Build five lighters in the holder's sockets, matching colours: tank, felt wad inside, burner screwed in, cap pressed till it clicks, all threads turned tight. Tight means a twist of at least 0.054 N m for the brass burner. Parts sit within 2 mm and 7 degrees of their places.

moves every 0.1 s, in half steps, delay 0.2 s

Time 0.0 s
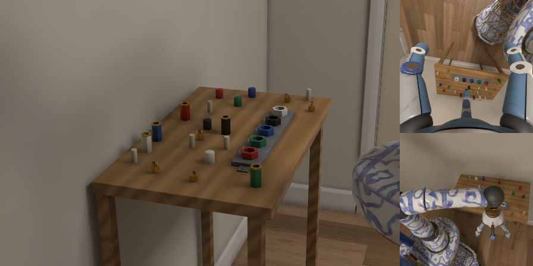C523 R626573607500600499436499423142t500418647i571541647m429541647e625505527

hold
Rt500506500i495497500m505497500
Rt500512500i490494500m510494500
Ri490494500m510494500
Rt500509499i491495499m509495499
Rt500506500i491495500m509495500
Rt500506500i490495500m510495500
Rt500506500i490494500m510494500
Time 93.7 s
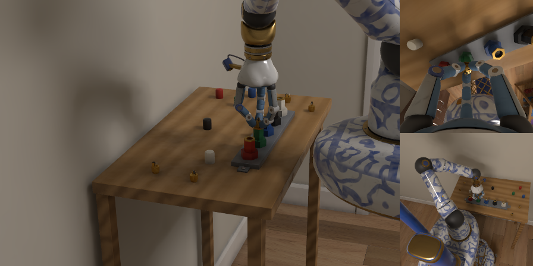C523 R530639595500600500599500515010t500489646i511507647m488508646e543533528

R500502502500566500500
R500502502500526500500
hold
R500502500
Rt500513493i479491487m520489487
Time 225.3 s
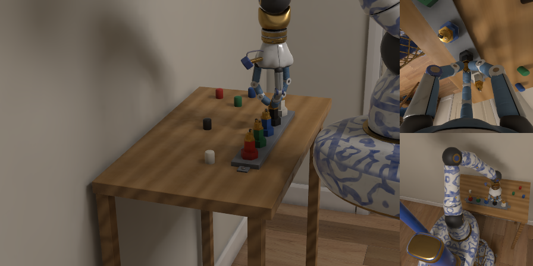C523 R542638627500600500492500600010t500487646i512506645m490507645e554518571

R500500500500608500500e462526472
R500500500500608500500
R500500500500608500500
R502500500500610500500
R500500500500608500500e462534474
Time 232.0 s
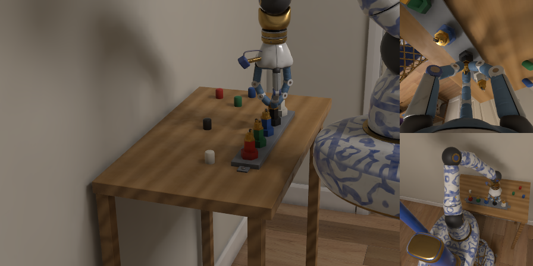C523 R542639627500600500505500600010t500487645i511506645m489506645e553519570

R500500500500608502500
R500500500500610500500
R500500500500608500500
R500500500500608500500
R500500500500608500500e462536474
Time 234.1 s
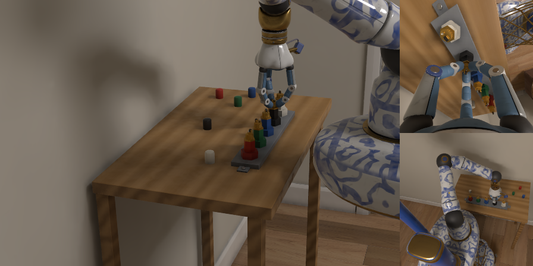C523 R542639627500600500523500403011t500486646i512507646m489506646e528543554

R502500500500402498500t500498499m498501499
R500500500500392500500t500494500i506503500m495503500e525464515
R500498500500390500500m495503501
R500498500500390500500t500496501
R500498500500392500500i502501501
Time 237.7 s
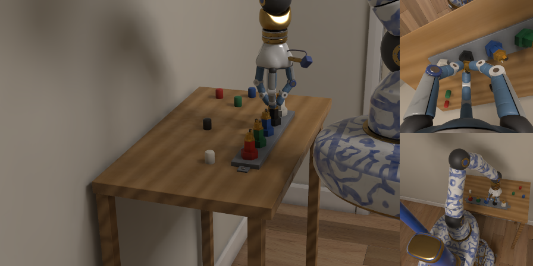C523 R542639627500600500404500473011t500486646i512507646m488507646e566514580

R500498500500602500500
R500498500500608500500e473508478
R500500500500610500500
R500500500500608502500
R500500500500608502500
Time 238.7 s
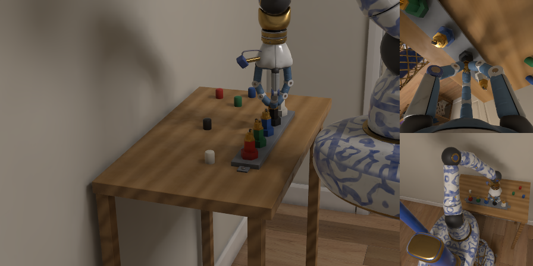C523 R542639627500600500511500599010t500487646i511506646m489507646e552519570

R500500500500608502500
R500500500500608502500
R500500500500606500500
R500500500500588500500e466530476
R500500500500570500500i476488483m521487485
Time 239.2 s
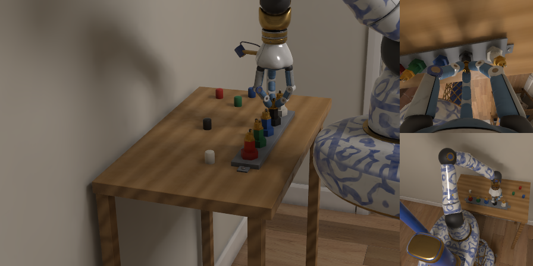C523 R542639627500600500591500541010t500487646i511506646m489507645e543526563

R502500500500562500500
R500500500500558500500
R500500500500558500500
R500500500500560500500
R500500500500560500500
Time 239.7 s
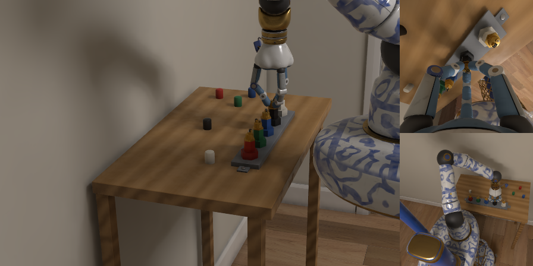C523 R542639627500600500597500477010t500487646i512506646m489507645e536532559

R500500500500556500500i475490483m519485485e481524489
R500500500500544500500
R500500500500528500500i473492483m518483486
R500500500500486500500
R500500500i473494483m516481486
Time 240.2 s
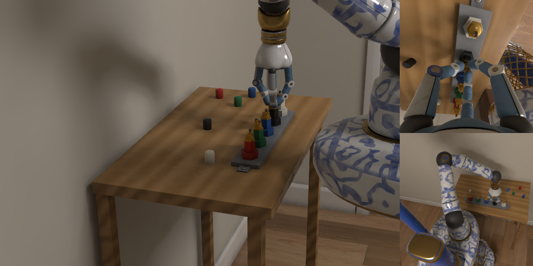C523 R541639627500600500575500434010t500487646i513504646m491509645e532538556

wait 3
Rt500509495i486496493m510491494
Rt500501500i499500500m501500500
Rt500499500i501500500m499500500
Rt500498500i501501500m498500500
Rt500498499i501501499m498500499
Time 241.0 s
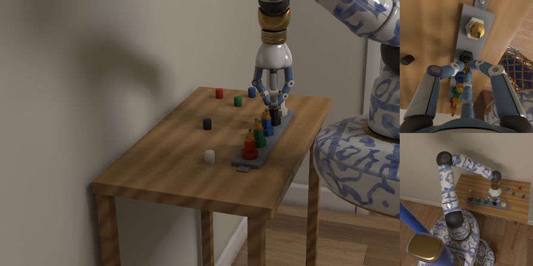C523 R541639627500600500580500440011t500487646i513505646m490509646e532537556

R500496500500492500500t500498499i501502499m498501499
R500484500500456500500t500492500i506506500m492503500
R498468504500418500500m492502501
R487454523500400500500t500494501
R475446546500396498500m496500501e530470534
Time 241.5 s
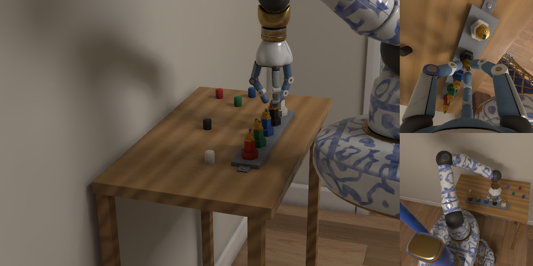C523 R541636627500600500592500461023t500480646i517508646m485511646e534535556

R462460568500396498500i501501500e513490555
R455482583500398500500e502506574
R451494591500398500500e497518584
R451498591500398500500e497524584
R451502591500396502500e499530586
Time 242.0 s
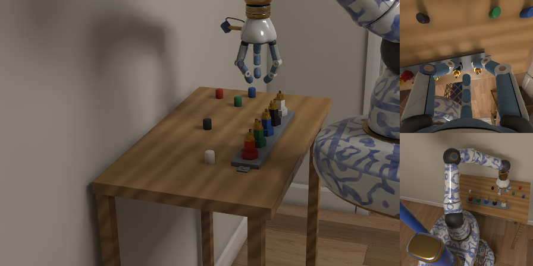C523 R534627641501600500588500547031t500476647i521511646m480512647e540529568

R451506591500396502500
R449510589500398502500
R451518589500398502500
R455532585500396502500
R459546577500396502500
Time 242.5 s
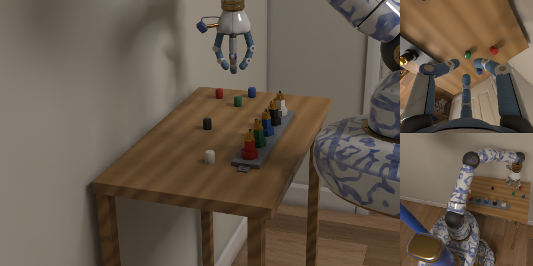C523 R519628669501600499499501600032t500476647i521512646m480512647e540539593

R467560558502396502500
R478564537502404504500e505558544
R489552517500442502500
R496536506
R498516500500498502500
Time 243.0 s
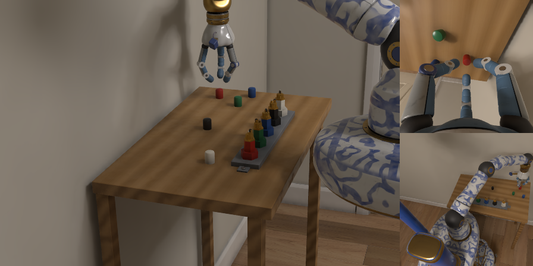C523 R510640684501600500423501563032t500476647i521512646m480512647e543558613

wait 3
R500500500
hold
hold
R502506502
R502512504
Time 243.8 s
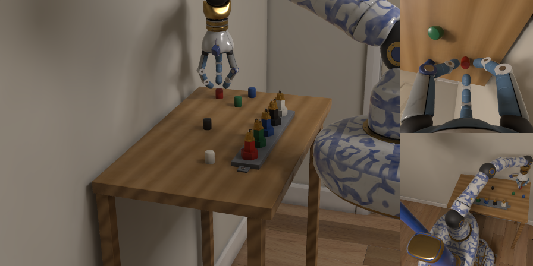C523 R510645685500600500418500557032t500476647i521512646m480512647e542560614

R502518504
R502518502
R502516500
R502512500
R500506500
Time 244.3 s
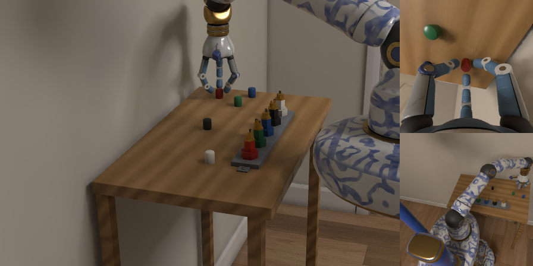C523 R510649686500600500418500557032t500476647i521512646m480512647e542562615

R500502500
hold
hold
R500500500502502500500t500503500i498499500m503498500
Rt500508500i493497500m507496500
R500500500500500500500t500507500i494497500m505497500
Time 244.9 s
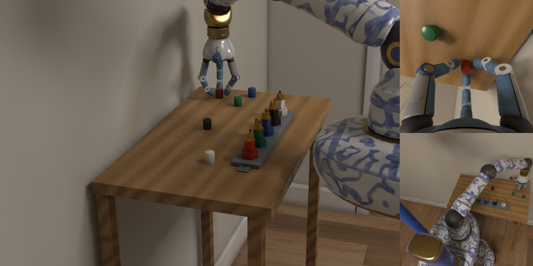C523 R510650686500600500418500557031t500476647i521512646m480512647e542563615

Rt500507497i491495496m509495496
Rt500502500i499499500m502499500
R500496500500498500500t500503499i497498499m504498498
R500484498500492500500t500513495i486492493m515491492
R502468494500486500500t500522488i474485482m526484481
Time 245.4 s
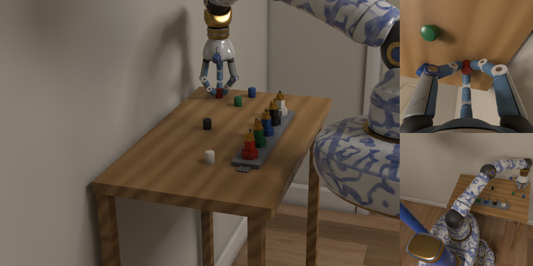C523 R510650686500600500418500557019t500483646i515509646m485509646e542563615

R502446474500484500500t500525485i470483477m530482477
R505434452500484500500
R510438429500484500500
R513454413500484498500i471484478
R512466403500484498500e505422424
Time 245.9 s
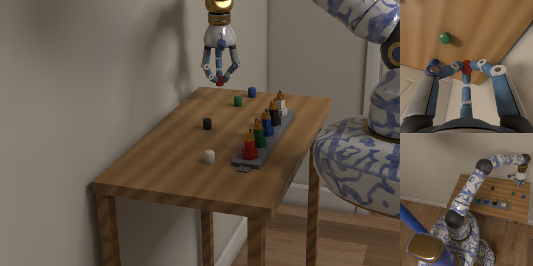C523 R511638678500600501411499546014t500486646i514508645m487508645e543552609

R514474401498484498500e512432425
R514482401498484498500e518438431
R514488397498484498500e524444432
R514492397498482498500
R514494399498482498500
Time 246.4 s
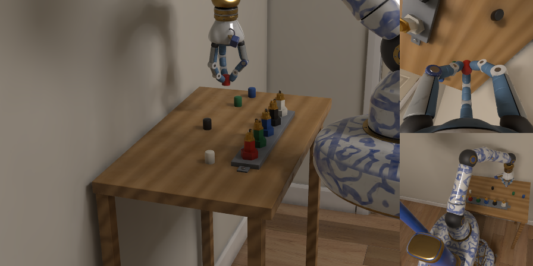C523 R515630652500600501405499531014t500486646i514508645m487508645e546530589

R514498397498484498500
R514500397500484498500
R514500399500484498500
R514498397498484498500
R514500397498484500500
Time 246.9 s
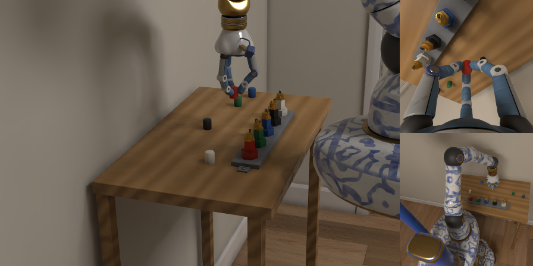C523 R519630623500600501401500515014t500486646i514508645m487508645e556518573

R514500397498484500500
R514500399498484498500
R512500401498484498500
R513500409498484498500
R509498423498484500500
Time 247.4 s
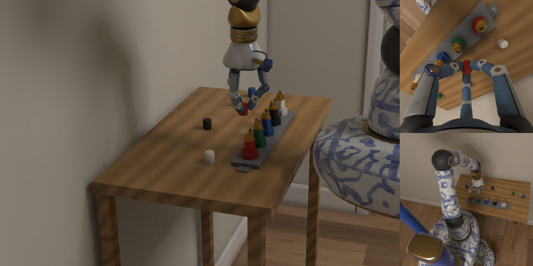C523 R522630595500600501400500500014t500486646i514508645m487508645e568510562

R507498445498490500500
R504500468
R503500486
hold
hold
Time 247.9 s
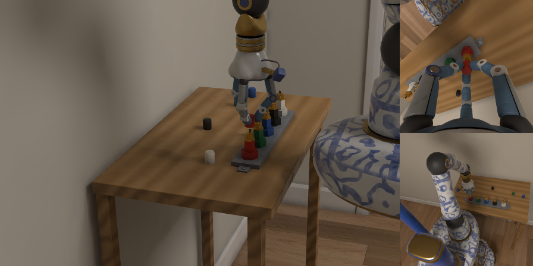C523 R525630580500600500400500491014t500486646i514508645m487508645e575508558

R498500500
hold
hold
hold
R498502500
R498506500
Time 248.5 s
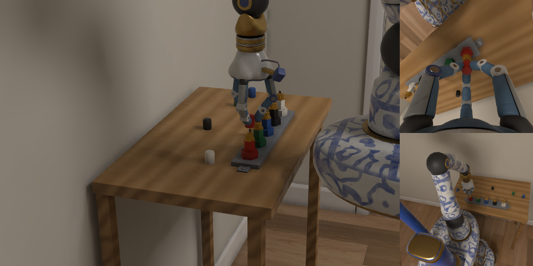C523 R525630579500600500400500491014t500486646i514508645m487508645e575507558

R498512500
R500516502
R500518502
R500518500e481506491
R500518500
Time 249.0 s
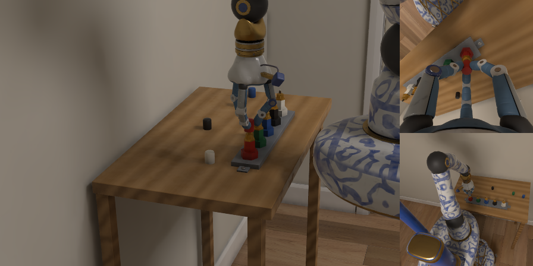C523 R524633580500600500400500491014t500486646i514508645m487508645e573508558

R500516500
R500516500
R500518500
R500520500
R500522500
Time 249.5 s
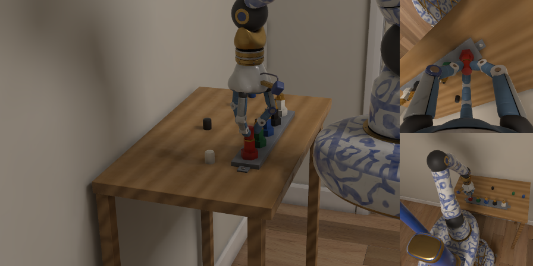C523 R524637580500600500400500491014t500486645i513508645m487508645e568510557

hold
hold
R500508500
R500500500
R500500500
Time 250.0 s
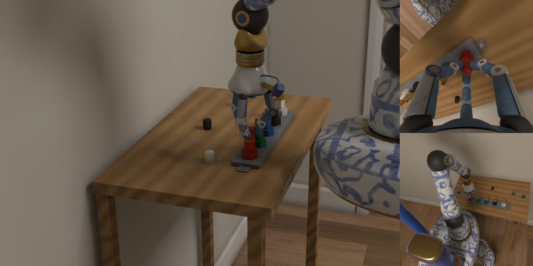C523 R524638579500600500400500491014t500486645i513508644m487508645e567510557

hold
hold
R500500500
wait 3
Rt500515492i482489489m519489488
Rt500503499i496498499m504498499
Rt500499500i501500500m499500500
Rt500499500i501501500m499501500
Rt500498499i501501499m499501499
Rt500498499i501501499m498501499
Rt500494500i505503500m496502500
R500498500t500494501i506504501m495503501
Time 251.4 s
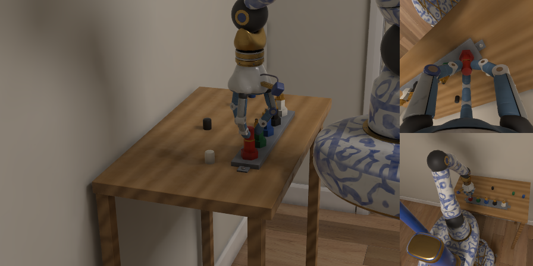C523 R524637579500600500400500491020t500483646i516509645m485509646e568510557

R500486500i504503502
R498472500500498500500i502501501
R488458501i500500501
R470452502500498500500
R444470501500496500500
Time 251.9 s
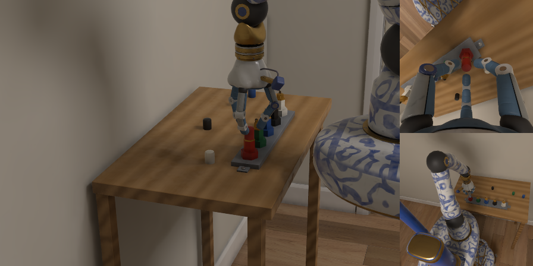C523 R524633579500600500401500490032t500477646i521512646m480512646e571509557

R422496501
R420528501500498500500
R436552502500498500500
R460564502500498502500
R482564501500498502500
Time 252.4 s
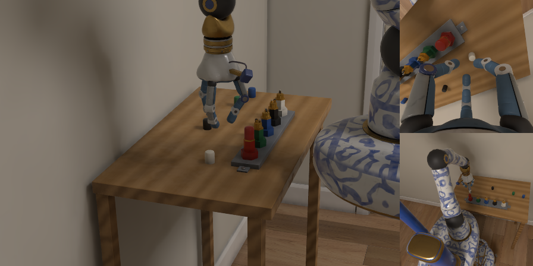C523 R506632580501600500401501488032t500476647i521512647m480512646e562513555

R494548500
R498530500
R502514500
hold
hold
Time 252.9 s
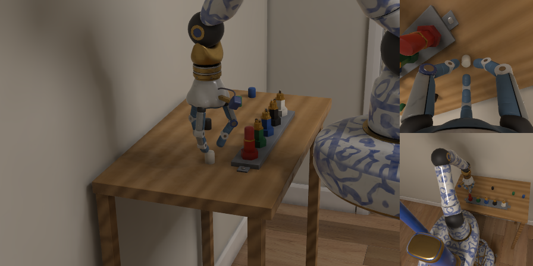C523 R502645580501600500401501486032t500476647i521512647m480512646e549520556

hold
hold
R500506500
R498512502
R498516502
R500518500
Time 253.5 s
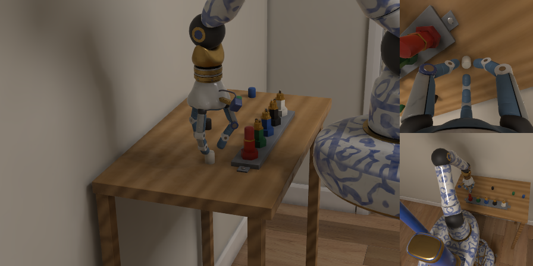C523 R502646580500600500401500486032t500476647i521512647m480512646e549521556

R502516500
R500512500
hold
R500502500
hold
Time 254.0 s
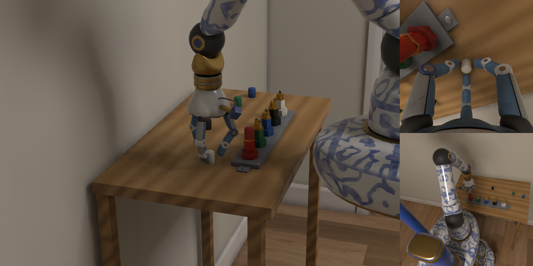C523 R502650580500600500401500486032t500476647i521512647m480512646e546523557

hold
Rt500503500i498498500m502499500
R500500500t500508500i493496500m506496500
Rt500507500i494497500m505497500
Rt500507497i490495496m509495496
Rt500502500i498499500m501499500
R500498500t500505498i494496497m505497498
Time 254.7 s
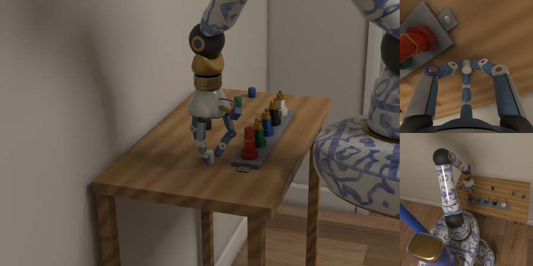C523 R502650580500600500401500486020t500483647i516509647m484509646e546523557

R502482502t500514494i483490490m517490491
R504462506t500523486i472483479m528484480
R515438519t500525485i470483477m530483477e542470495
R526422536t500524485m529483478
R539428556t500523486
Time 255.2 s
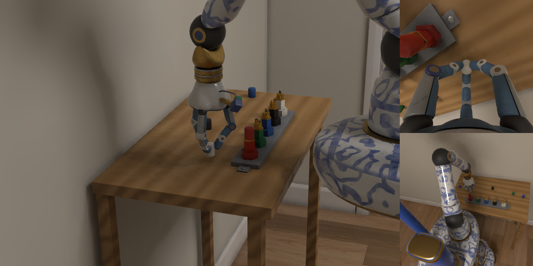C523 R503644581500600500401500486015t500486645i514508645m486508645e549521557

R552446573
R559462583
R561476586
R561486588
R563494588
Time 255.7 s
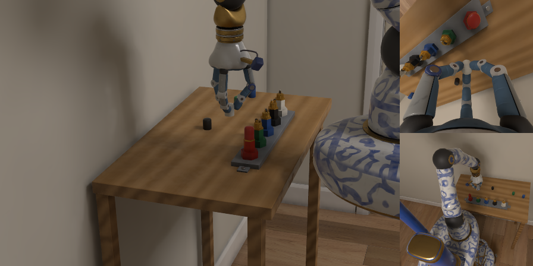C523 R516629599499600500401499486014t500486645i513508645m487508645e564512562

R565498588
R563500588
R564500590
R561502586e494510534
R559504581
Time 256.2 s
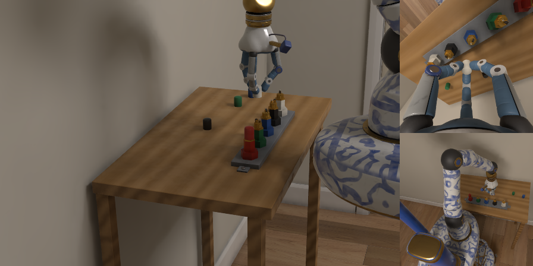C523 R533627624500600499401499486014t500486645i513508645m487508645e568511572

R550504571
R537504550
R522506529
R509504511
hold
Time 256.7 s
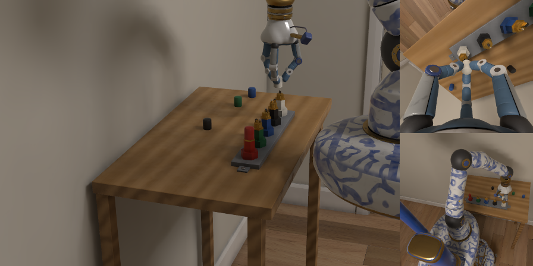C523 R547629642500600499401500487014t500486645i513508645m487508645e567514582

R500498500502500500500
hold
hold
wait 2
R502506500
R502510500502500502500
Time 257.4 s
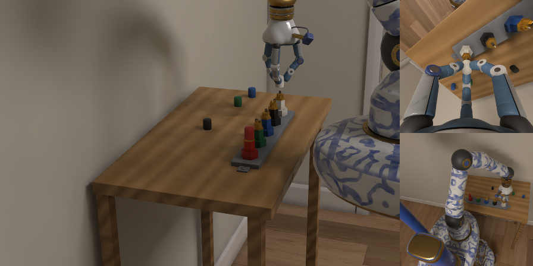C523 R547629643500600500401500486014t500486645i513508645m487508645e567515583

R502514500
R500516500
R498518500
R500518500
R502516500
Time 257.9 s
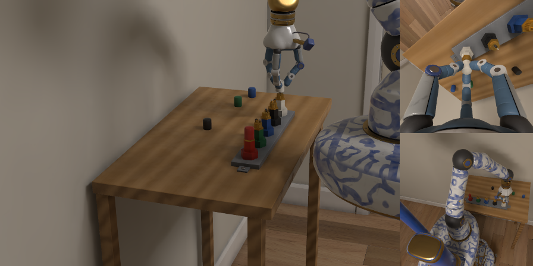C523 R548632643499600501401499486014t500486645i513508645m487508645e566515584

R502518500
R502524500t500522487i471484478m528482478
R502530498t500522487i471482478m529483478
R500522500
R500520500
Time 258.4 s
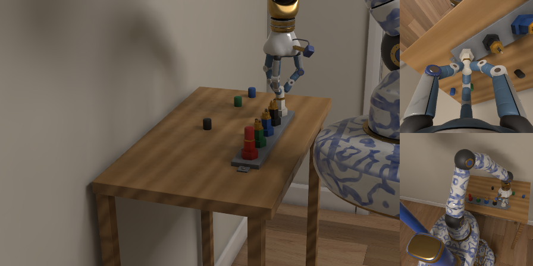C523 R548637643499600501401499486014t500487645i512509645m486508645e564517586

hold
hold
R500508500
R500500500
R500500500
